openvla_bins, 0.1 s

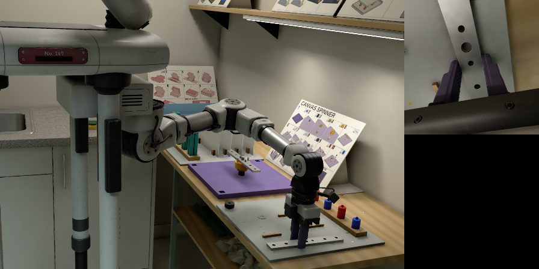R 266 295 1323, -6 96 27, 32 27 -91, 30. Base. Camera 644, 6 -96 -27

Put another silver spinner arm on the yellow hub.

128 123 128 128 128 128 1 128 128 128
